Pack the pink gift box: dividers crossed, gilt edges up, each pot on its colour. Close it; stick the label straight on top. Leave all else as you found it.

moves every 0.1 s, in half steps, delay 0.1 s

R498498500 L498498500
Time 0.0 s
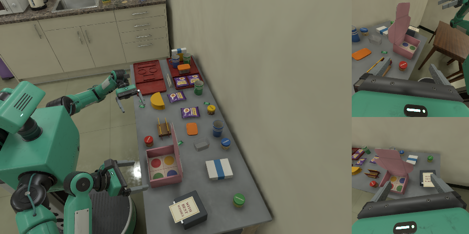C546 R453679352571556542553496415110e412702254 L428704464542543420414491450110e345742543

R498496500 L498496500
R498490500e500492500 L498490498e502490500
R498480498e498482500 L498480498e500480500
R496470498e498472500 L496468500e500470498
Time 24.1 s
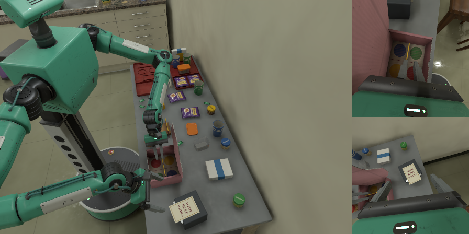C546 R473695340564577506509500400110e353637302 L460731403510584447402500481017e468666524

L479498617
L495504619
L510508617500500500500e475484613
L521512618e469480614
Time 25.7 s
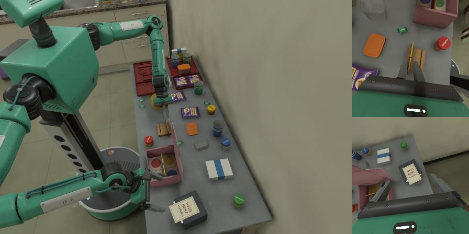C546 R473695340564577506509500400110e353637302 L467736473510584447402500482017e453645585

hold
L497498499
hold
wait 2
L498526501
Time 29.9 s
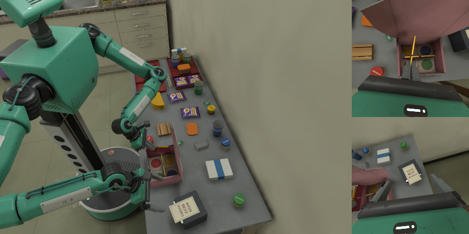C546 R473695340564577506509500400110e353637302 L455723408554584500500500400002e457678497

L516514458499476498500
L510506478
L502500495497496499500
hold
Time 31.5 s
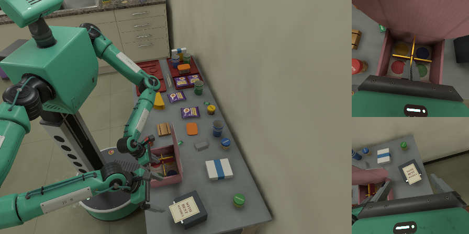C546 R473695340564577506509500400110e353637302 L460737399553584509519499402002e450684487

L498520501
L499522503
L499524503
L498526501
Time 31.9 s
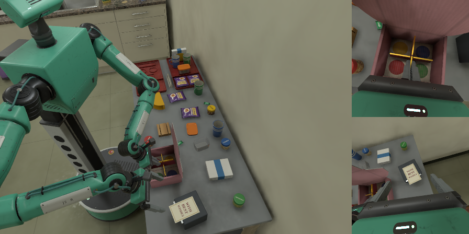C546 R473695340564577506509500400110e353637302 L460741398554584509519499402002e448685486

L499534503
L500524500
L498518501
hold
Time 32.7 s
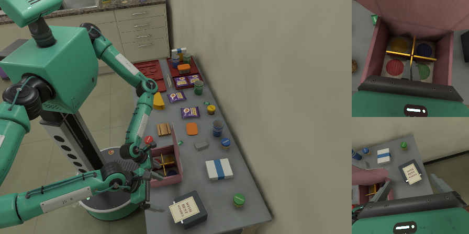C546 R473695340564577506509500400110e353637302 L460747398553584509519498402002e446687485

hold
hold
hold
L497490503
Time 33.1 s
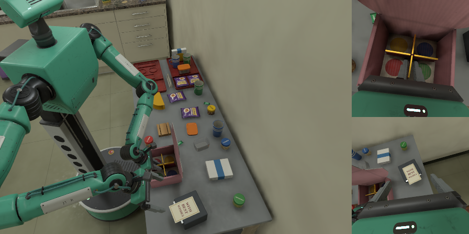C546 R473695340564577506509500400110e353637302 L460749398553584509519499402017e446687485

L496464502
L498436505
L501422526499502498500
L503426554499506498540
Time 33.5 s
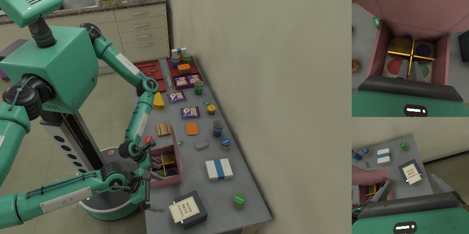C546 R473695340564577506509500400110e353637302 L460742398553584508518498402017e448685486

L501444583501508497540
L503460602501510497540
L506474609501512497530
L512480611501514497500
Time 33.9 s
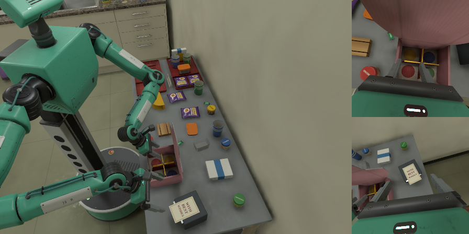C546 R473695340564577506509500400110e353637302 L460730413555583505513498401058e456682501

L516486611503518497500
L523490611503520497500
L531492609503518497500
L539494603501516497500
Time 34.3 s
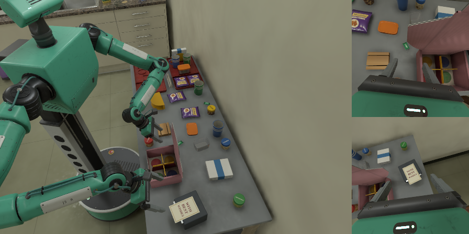C546 R473695340564577506509500400110e353637302 L464727436558582499500498400070e462678526

L552498599501514497500
L563502590501512497500
L575504582502508499500
L585506573500504500500
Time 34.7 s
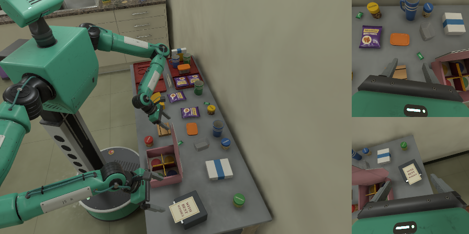C546 R473695340564577506509500400110e353637302 L475727455559580493489499401070e462670551

L588506567
L590510566500502500500
L590508566e490466549
L591508568e491468542
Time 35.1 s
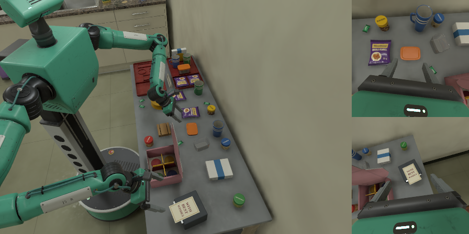C546 R473695340564577506509500400110e353637302 L493729469559580492487500401070e459663566

L590508566
L589508564499502498500
L592508565
L587508565500502500500
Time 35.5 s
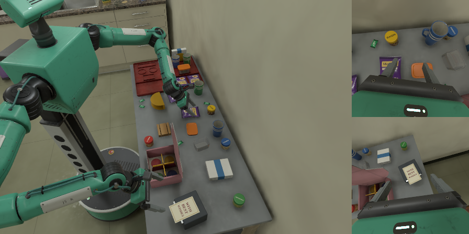C546 R473695340564577506509500400110e353637302 L513731482559580492486500401070e457657574

L589506564
L587506564
L574506554499502498500
L557504542
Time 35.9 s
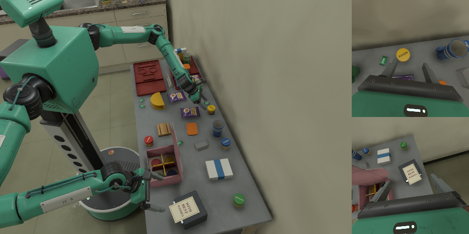C546 R473695340564577506509500400110e353637302 L533733495559580491485500401070e456654577

L531500523
L509498509
L498498501
hold
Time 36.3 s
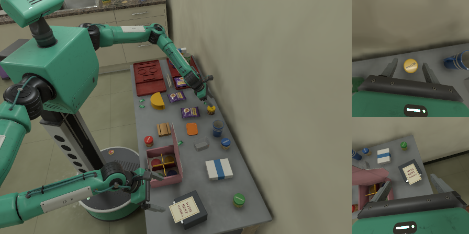C546 R473695340564577506509500400110e353637302 L541734501559580490484500401070e456653577

L497504499500500500496
L496530495
L494556492500500500496
L495562494
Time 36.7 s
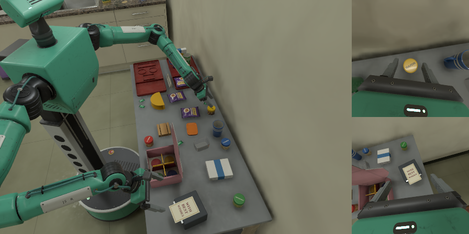C546 R473695340564577506509500400110e353637302 L541736500559580490484500401066e456655576

L497550499500500500495
L496528502
hold
L498498501
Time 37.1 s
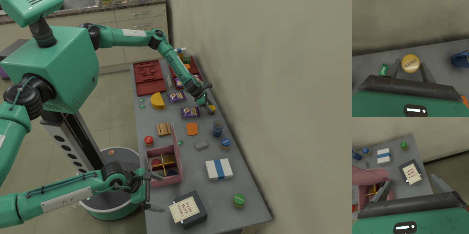C546 R474695340564577506509500400110e353637302 L540747499559580491484500401057e456660572

L498498501500500500496
hold
L498498501500500500496
hold
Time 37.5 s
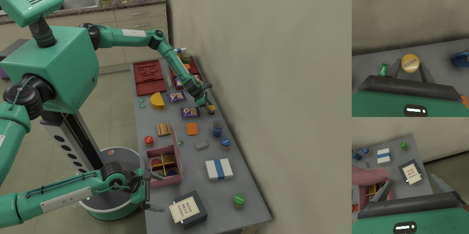C546 R473695340564577506509500400110e353637302 L540747499559580490484500401053e457660572

L499498503499500498496
hold
L498494501500500500500
L497468499e506478504
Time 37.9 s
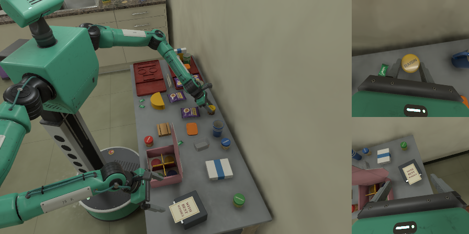C546 R473695340564577506509500400110e353637302 L540747499560580490484500401050e456660572

L495436498
L482414489500498500500
L462412480500494500500
L448412469500492500500
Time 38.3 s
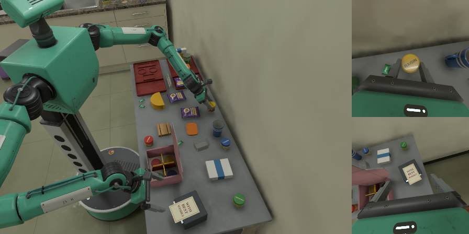C546 R474695340564577506509500400110e353637302 L539737499559580491485500401050e457655575

L439418462500492500500
L432422457500492500500
L429424456500490500500
L425434453500490500500
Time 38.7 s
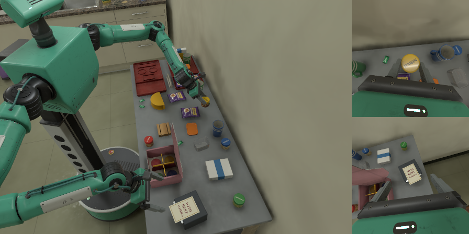C546 R473695340564577506509500400110e353637302 L526719491560580494490500401050e457649578

L420444447500492500500
L413460441500492500500
L412474437500492500500e527504450
L408492435500492500500
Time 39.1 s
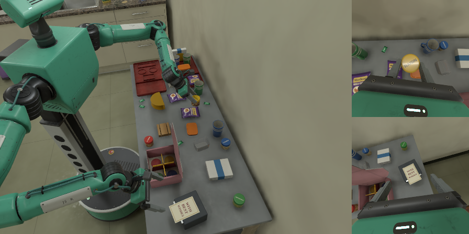C546 R473695340564577506509500400110e353637302 L510708481560580498496500400050e460648574

L410504434500494500500
L411516436500496500500
L412520437500496500500
L412522437500494500500
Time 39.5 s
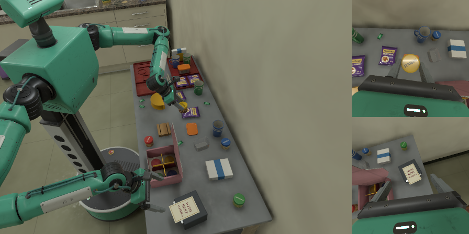C546 R473695340564577506509500400110e353637302 L491708467560580500501500400050e465652561

L412520437
L418520432500496500500
L424524425500494500500
L439526416500492500500
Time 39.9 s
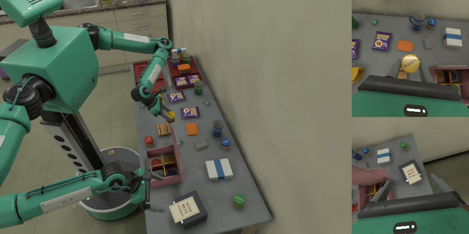C546 R473695340564577506509500400110e353637302 L473713454560580503504500400050e468661542

L457528407500492500500
L481528401500492500500
L500528399499492498500
L513528399499490498500
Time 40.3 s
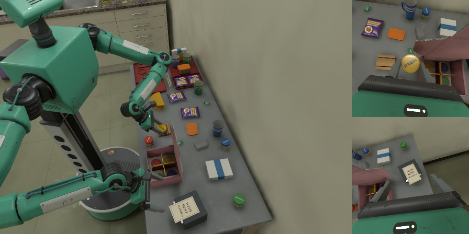C546 R473695340564577506509500400110e353637302 L464719435559580507511500401050e466670519

L519526403497490499500
L519520416498492501500
L515516436
L509508467500498500500
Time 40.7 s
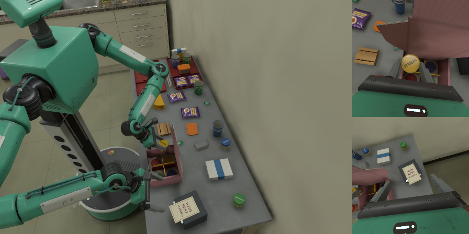C546 R473695340564577506509500400110e353637302 L467724414559580511518500402050e461673499

hold
hold
L499498503
L501500502
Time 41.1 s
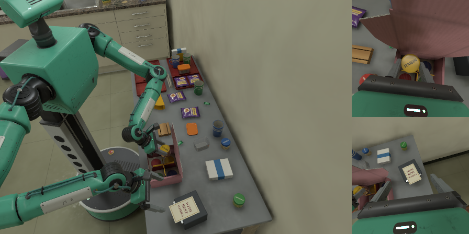C546 R473695340564577506509500400110e353637302 L468726410559580512519500402050e460673495

L508516507497500499500
L517536512497500497500
L515556513497500497500
L508562507
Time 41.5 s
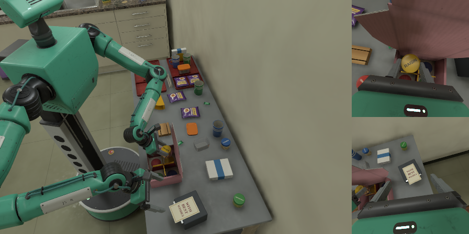C546 R473695340564577506509500400110e353637302 L470730410559580511519499402050e460674496

L500564504
L498558501
L497546503
L499528503
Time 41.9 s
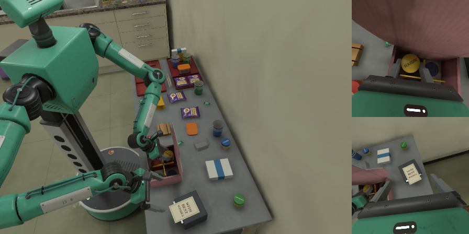C546 R473695340564577506509500400110e353637302 L471743411560580510519498402050e456680496

L499512503
hold
hold
L497502503
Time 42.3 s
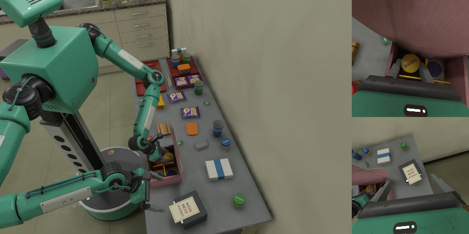C546 R473695340564577506509500400110e353637302 L472746411560579510519498402050e455681496

L497500503499500503510
L497500503499500503505
hold
hold
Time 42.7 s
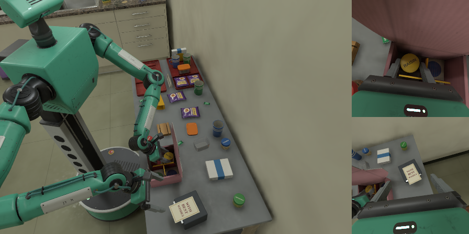C546 R473695340564577506509500400110e353637302 L472746411560580510519498402055e455681496

L499492503
L498468501
L498440501
L498416501e524460500
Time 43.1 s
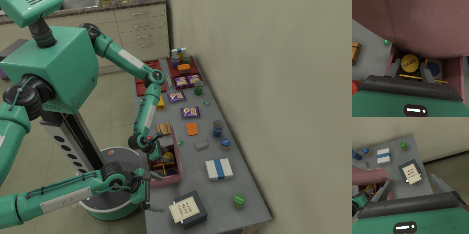C546 R473695340564577506509500400110e353637302 L471743411559580510519498402055e456680496

L496408506499502498523
L484416527501510497500
L468434554503518497500
L460452576502520495500
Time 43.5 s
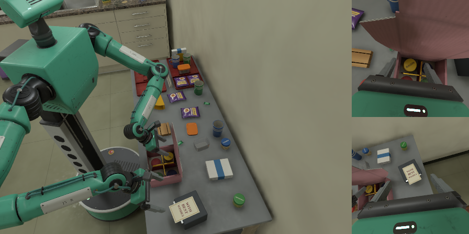C546 R473695340564577506509500400110e353637302 L469726414561579507514498401078e461673500

L454464585502516495500
L451472589503512497500
L451476584504510498500
L459480574502508499500
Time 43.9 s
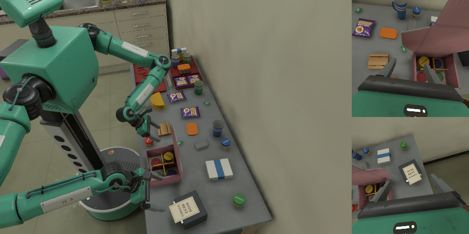C546 R473695340564577506509500400110e353637302 L460718432564577501502499400078e466669514

L469486556502506499500
L482492533
L492496512
hold
